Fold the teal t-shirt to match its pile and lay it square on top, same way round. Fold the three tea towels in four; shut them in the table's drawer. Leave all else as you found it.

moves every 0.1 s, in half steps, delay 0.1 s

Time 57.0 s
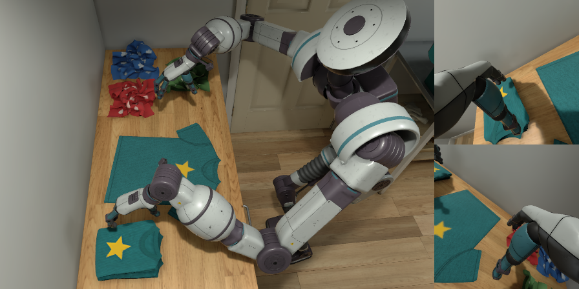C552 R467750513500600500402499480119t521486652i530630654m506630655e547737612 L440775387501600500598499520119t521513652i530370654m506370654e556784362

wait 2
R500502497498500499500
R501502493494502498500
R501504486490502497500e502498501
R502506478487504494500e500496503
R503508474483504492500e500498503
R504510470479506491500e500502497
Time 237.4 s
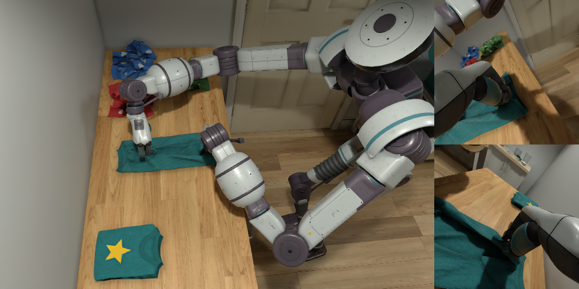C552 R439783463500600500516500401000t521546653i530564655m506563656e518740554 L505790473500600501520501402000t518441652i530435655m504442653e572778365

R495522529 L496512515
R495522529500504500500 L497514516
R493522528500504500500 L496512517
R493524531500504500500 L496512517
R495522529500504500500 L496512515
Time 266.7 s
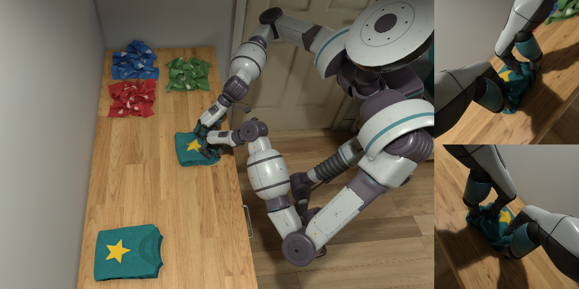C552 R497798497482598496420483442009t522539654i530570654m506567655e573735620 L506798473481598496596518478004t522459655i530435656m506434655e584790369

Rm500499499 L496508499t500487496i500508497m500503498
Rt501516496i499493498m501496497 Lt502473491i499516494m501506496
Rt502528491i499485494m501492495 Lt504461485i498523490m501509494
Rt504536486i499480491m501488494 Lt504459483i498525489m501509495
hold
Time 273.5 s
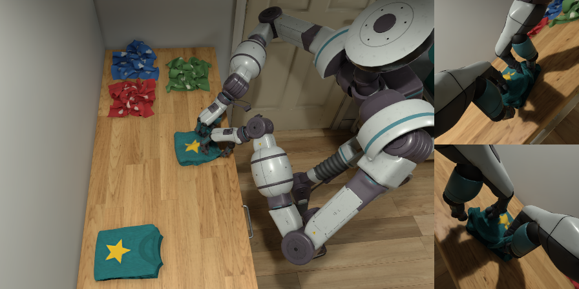C552 R497794496482598496420483442000t518543653i529562653m511564656e573734620 L509794473478597495596521483051t521478653i530407654m506407654e585791371

L507498501499498502500
L507500501
L507498501500498503500
hold
hold
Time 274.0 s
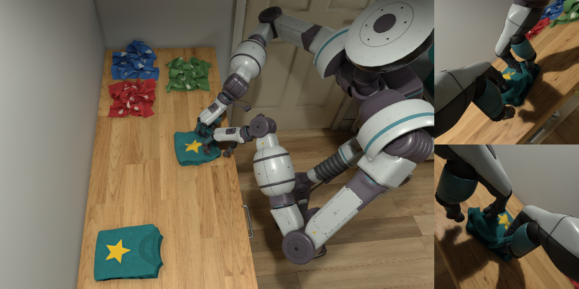C552 R497794496482598496420483442000t518543653i529562653m511564656e573734620 L511793473477597495596522485051t521478653i530407654m506407654e586792372

hold
R499500502500506500500 L497500497500514497500t500497500i500503500m500503500e496486476
R499500502498512499500 L495498496501528496500t500493500i500506500m500507500
R500500500498516496500 L493496492504538495500t500490500i500509500m500505500
R500502500498516496500 L493496492505538494500t500496500i500504500m500505500
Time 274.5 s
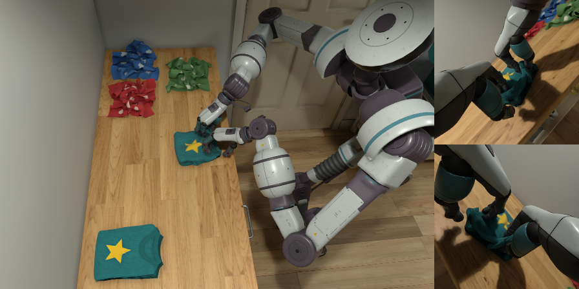C552 R497794497482598497419483444000t518543653i529562653m511564656e572735620 L511793473477597496595522479048t522476653i530408654m506408654e585790367

R499500502500516497500 L493496492505538494500t500497500i500504500m500505500e495460442
R497500503498514499500 L492494494504538495500t500501500i501500500m500499500
R497500503497514497500 L494496495504540495500t501488497i500508498m500503499
R499502502498516496500 L492496494505540494500t502475493i500517495m500507497
R499500502498516496500 L492496494503538493500t503468489i499521493m500511496
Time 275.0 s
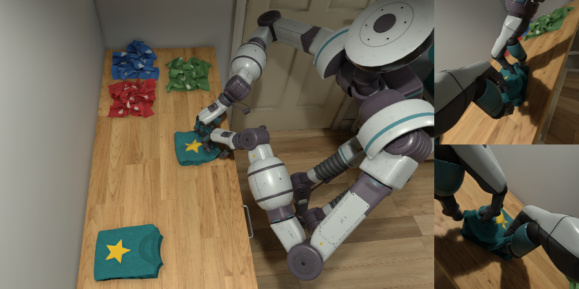C552 R496794497484599497411484457000t517543653i529561653m511565656e572738618 L509792472482598506583519447032t522468653i530417654m506414654e584781354

R500500500500514497500 L492496494505536494500t502478493i499515496m500509498
R499502502501510498500 L495504496504524495500t501492498i500507499m500504500
L498514499t500498500i500504500m500500501
R500504500 L500522500t500502502i500502501m500499502
L500522500t499504502i500501501
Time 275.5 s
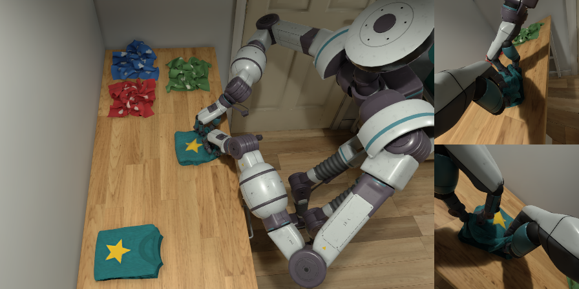C552 R496795497486599498407486466000t517543653i529561653m511565656e570741616 L508793471488599512568517429002t523449649i530429652m506425651e583774347

R500504500 L500522500t499505503i500500501
R500504500 L500520500t500504502m500500501
L500514500t500504502i500499501
hold
hold
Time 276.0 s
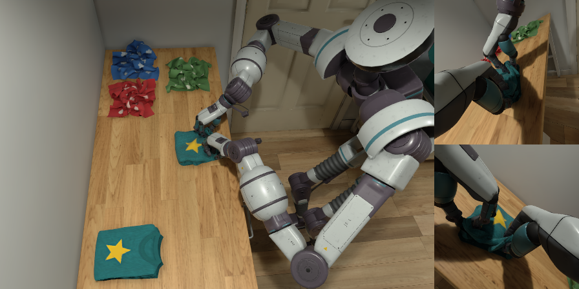C552 R496795497486599498407486466000t517543653i529561653m511565656e571741616 L509798471488599512569517429009t522455652i530428654m506424654e585776347

Lt500501500m500501500
hold
L500504500t500501500i500499500
L500506500
L497506500
L497506500
hold
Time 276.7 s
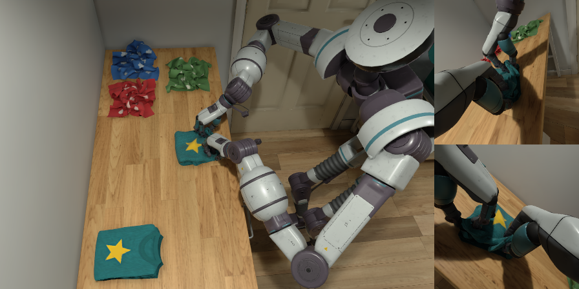C552 R497795497486599498407486466000t517543653i529561653m511565656e571741616 L508799471488599512569517429011t522458653i530428654m506425654e585776347

L500506500m500500501
hold
L500506500t500501501
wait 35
Lt500496499i500502500m500501500
L499506502500500500500t501485495i500509497m500505498
L497508503502500501500t503474490i500516494m500509496
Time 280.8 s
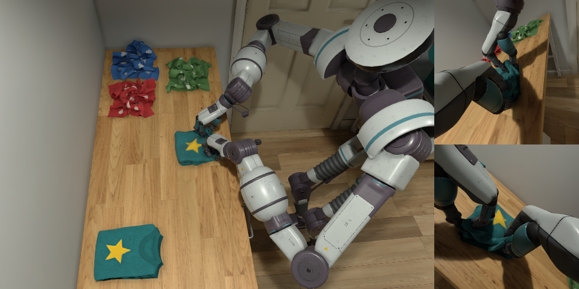C552 R497795497486599498407486466000t517543653i529561653m511565656e571741616 L508799472488598512568517429009t522457653i530429654m506426654e586777347

L497508503502500501500t504470487i499519492m500511496
L499506502502500501500
L499506502503500503500i499519492
L496508502t504472488
L496508502502500501500i501521492m501505498
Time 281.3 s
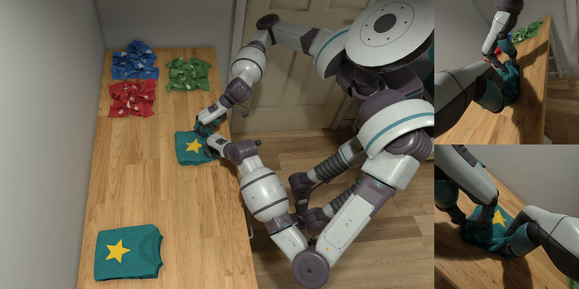C552 R497795497486599498407486466000t517543653i529561653m511565656e571741616 L508799472486598515568520430000t521451651i528431653m506434651e587778347

L495506503502500501500t504472487
L496508502502500501500t504471487m501505498
L497508503503500503500i497521491m500506498
L499508504
L499508504502500501500
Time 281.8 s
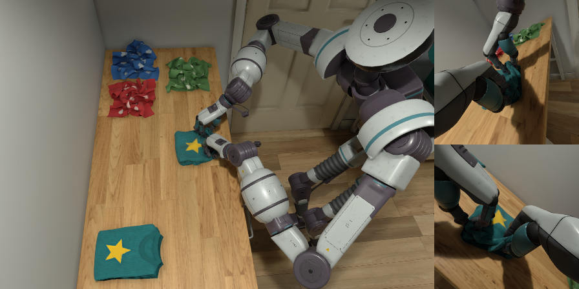C552 R497795497486599498407486466000t517543653i529561653m511565656e570741616 L507799473484597517568523430000t521449651i534434653m506435651e588778347

Lt504471487
Lm501506498
hold
L499508502
Lt504471487
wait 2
R497496500 L499500502
R497492500 L498492499m500507497
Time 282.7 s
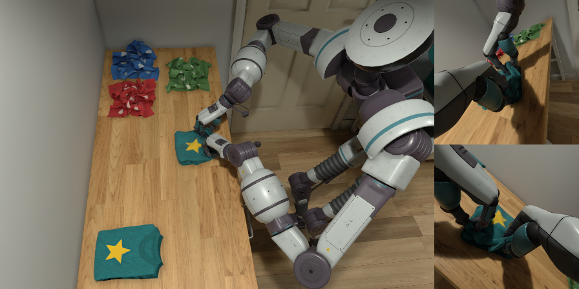C552 R497795497486599498407486466000t517543653i529561653m511565656e571741616 L506799473483597517567524430000t521449652i535434654m506435652e588779348

R497488500 L497486497
R497488500 L497482497
R497488500 L497478497
R498486499 L495478496
R494480498 L491476495
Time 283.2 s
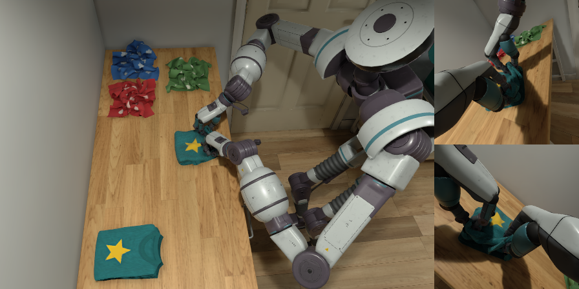C552 R496792497486599498407486466000t517543653i529561653m511565656e570741616 L506795472483597517567524430000t521448651i536434654m506435652e586777347

R490474497 L485472493i493519491
R487472497 L481470492
R487472497 L479470491t505471487i496521491
R486470499 L481470492i502523490
R487470497 L479468494
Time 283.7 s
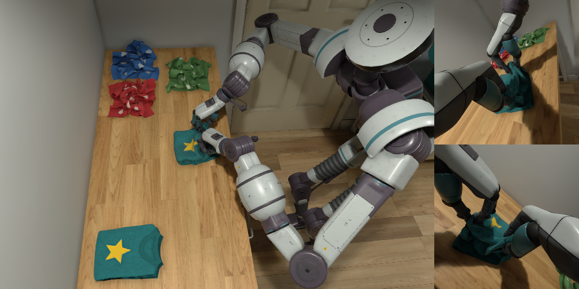C552 R493785497486599498407486466000t517543653i529561653m511565656e568740616 L502788471484597517567524430000t516449651i525432654m505434653e583774346

R487470497e485488496 L479468494i504524490m501509496
R487470497 L481470492
R486470499 L481470492
R487470497 L481470492t508469486
R487472497 L481470492
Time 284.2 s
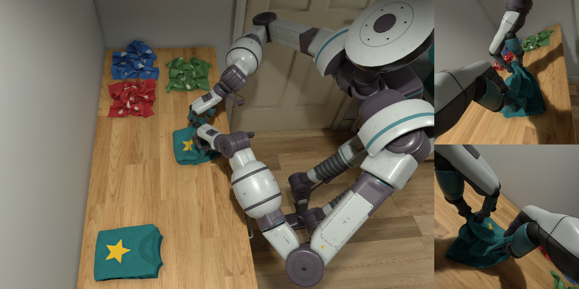C552 R490778496486599498407486466000t517543653i529561653m511565656e565737614 L497780469483597517567524430000t517449652i528433655m505434653e578769346

R487472497 L482472493
R491482498 L488482496
L496492499
hold
hold
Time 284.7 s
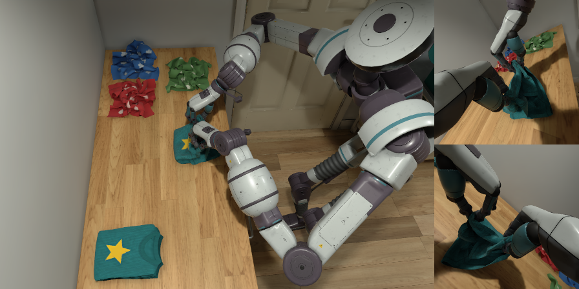C552 R488773495486599498407486466000t517543653i529561653m511565656e562737613 L494776468484597517567524430000t517449652i528433655m505434653e575766346

hold
L500502500
hold
hold
R500502500
R504512501 L507510501
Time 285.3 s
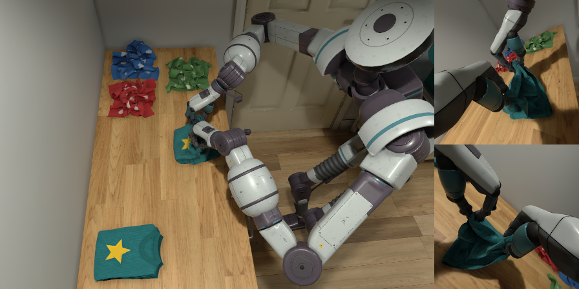C552 R488773495486599498407486466000t517543653i529561653m511565656e562737613 L494775468483597517567524430000t517449652i528433655m505434653e575766346

R510522500 L516520503
R516530500 L520526503
R516530500 L520524503
R514530501 L517524504e515510494
R514530501 L519526505e515510494
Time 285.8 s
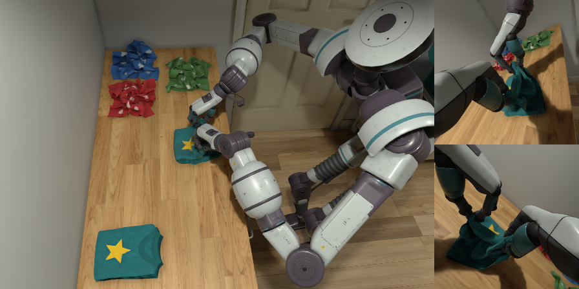C552 R491779495486599498407486466000t517543653i529561653m511565656e564738614 L498780468483597517567524430000t517449652i528433655m505434653e578769346

R514532501 L520528503
R513530500 L520526503
R513530500 L519524505
R513528500 L517524504
R513526500 L516522503
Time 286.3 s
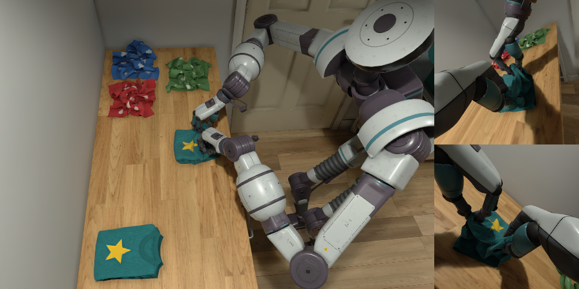C552 R494787496486599498407486466000t517543653i529561653m511565656e567740615 L502787469483597517567524430000t517449652i528433655m505434653e582772345

R510520500 L514516501
R507518501e505498504 L514514501
R507518501 L513514500
R506518499 L513514500
R506518499 L513514500
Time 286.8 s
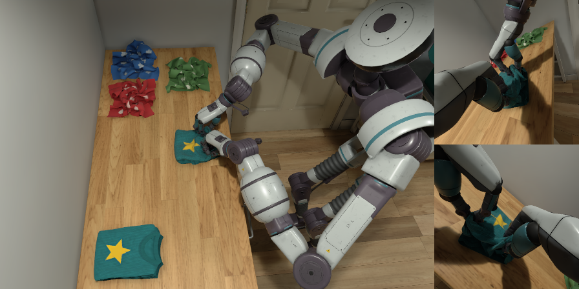C552 R496792496486599498407486466000t517543653i529561653m511565656e569741615 L506791470483597517567524430000t517449652i528433655m505434653e586775345

R504512501
R502504501 L503504500
hold
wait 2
L498498499503502503500t508470487
L500494497505506504500t506484493i501511494m501500498
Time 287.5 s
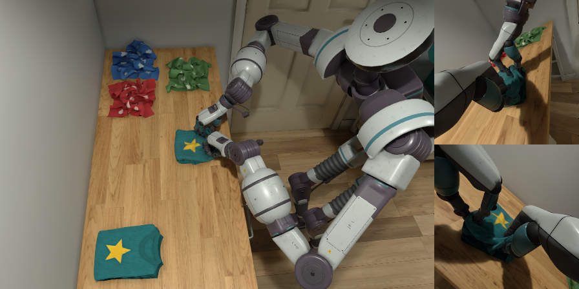C552 R497794496486599498407486466000t517543653i529561653m511565656e569742615 L507793470483597517567524430000t517449652i528433655m505434653e587776345

L499494494506508505500t504508500i502490500m501485501
L499492494506508505500t504524502i501483500m501478501
L498494496506506505500t504528502i500477500m500478501
L498494496506506505500t501520501i500483500m500488500
L498496496506508505500t500507500i500492500m500496500
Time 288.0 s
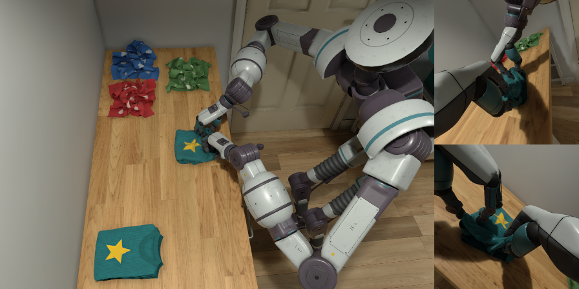C552 R497794496486599498407486466000t517543653i529561653m511565656e569742615 L507791469480595522562530428032t522468653i530417654m506414654e590774341

L497494495506510505500i500499500
L495498496511512506500t500499500
L494504501512514507500
L492508504514516508500
L491506505514516508500
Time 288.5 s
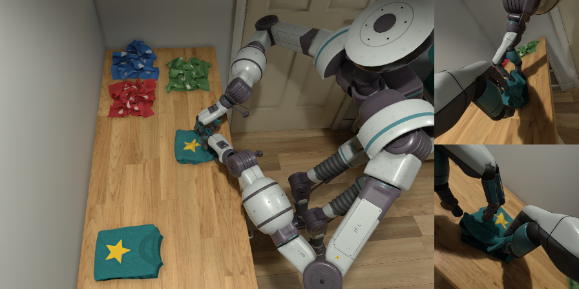C552 R497794496486599498407486466000t517543653i529561653m511565656e569742615 L506790469478592531554538425045t522475653i530410654m506410654e592772337

L490506502514516508500
L492506501514516508500
L494504501509510505500
hold
hold
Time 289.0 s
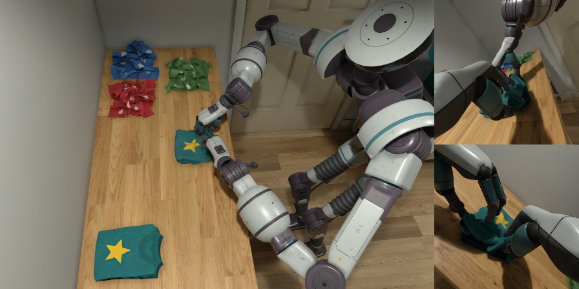C552 R497794496486599498407486466000t517543653i529561653m511565656e569742615 L504791470476587544541550423044t522474653i530410654m506410654e592768334

hold
hold
L500506500
L500514500
L500518500
L500516500
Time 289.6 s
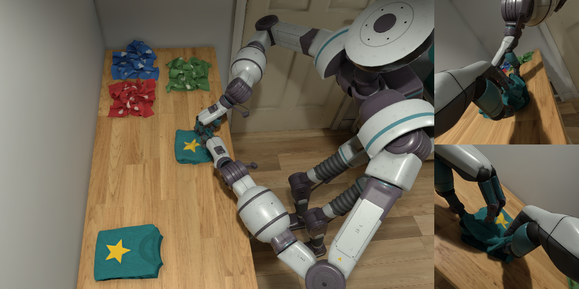C552 R497794496486599498407486466000t517543653i529561653m511565656e569742615 L504793470477587544541550423044t522474653i530410654m506410654e593769334

L500510500
hold
hold
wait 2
L500502500
hold
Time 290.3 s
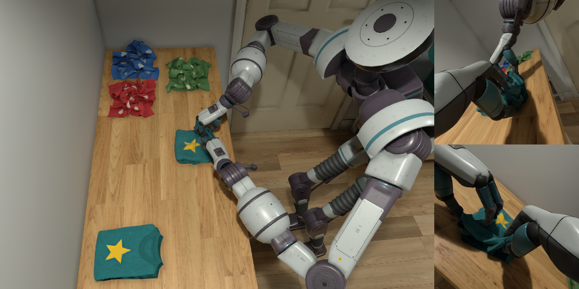C552 R497794496486599498407486466000t517543653i529561653m511565656e569742615 L504795470477587544541550423044t522474653i530410654m506410654e593769334

hold
Li500499500
L500502500t500495500i500502500m500501500
Lt500490499i500505500m500503500
Lt500489498i500507499m500504499
Lt500493499
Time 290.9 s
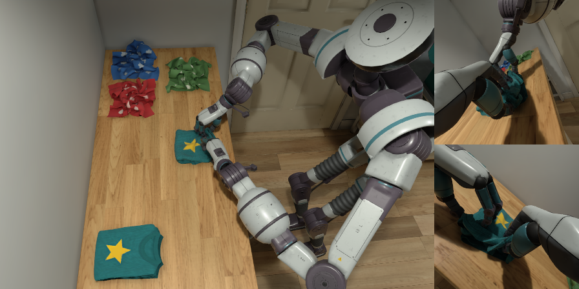C552 R497794496486599498407486466000t517543653i529561653m511565656e569742615 L504796470477587544541550423039t522470653i530411654m506411654e593769334

Lt500498500i500502500m500503500
Lt500502501i500500501m500501501
Lt500503501i500499501
Lm500501500
hold
Li500501500
hold
L500504500t500503500i500498500m500498500
L501506498t500507500i500494500m500495500
L501506498t500509500i500492500m500493500
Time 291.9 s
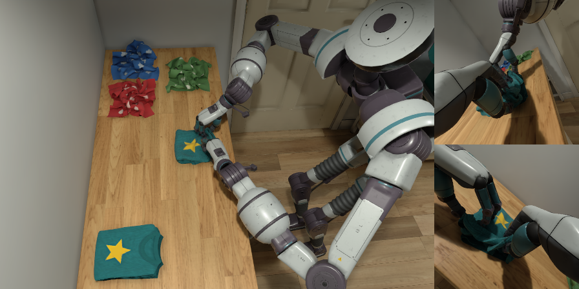C552 R497794496486599498407486466000t517543653i529561653m511565656e569742615 L504796470477587544541550423031t522467653i530416654m506415654e593769334

L500504497502500501500
L501506498
L501508498t500503500
L500500500t499504501
Lt499505501
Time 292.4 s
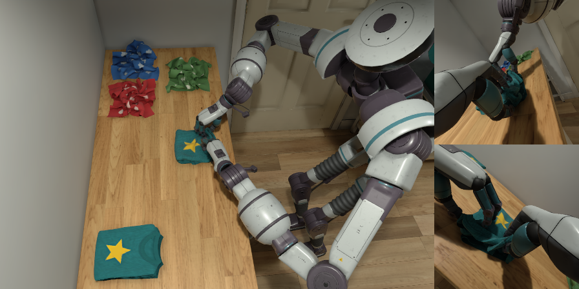C552 R497794496486599498407486466000t517543653i529561653m511565656e569742615 L504797470476586545540551424044t522473652i530408654m506408654e594770334

Lt499506501
hold
Lt500505501
hold
Lt500505501
hold
L497504503t500506500
L495504506
L495504509
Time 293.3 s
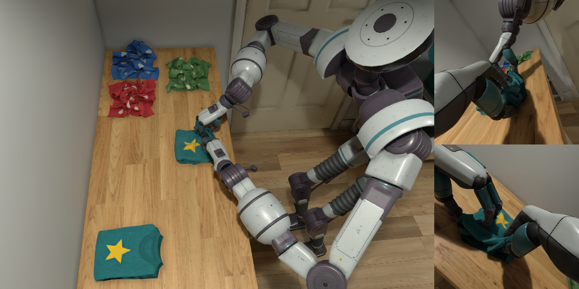C552 R497794496486599498407486466000t517543653i529561653m511565656e569742615 L504796470476586545541550424047t522476653i530408654m506408654e594770334

L495506509t499504501
L494506511500502500500t499501500
L494506511t500493500i500504500m500501500
L494508511t501487498i500507499m500503499
L495506509t501486498i500508499m500504500
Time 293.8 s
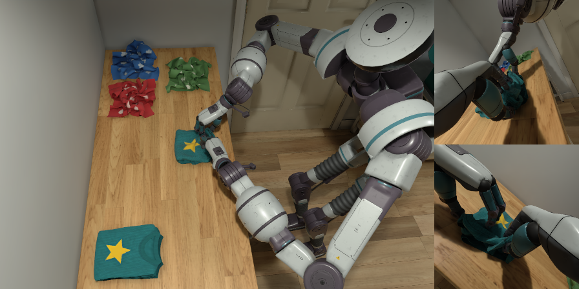C552 R497794496486599498407486466000t517543653i529561653m511565656e569742615 L503796472477587544540550423048t521477653i530408654m506408654e592770336

Lt500492499m500504500
Lt500499500i500502500
Lm500502500
Lt500503501
L499500502i500499501
Lt500502501
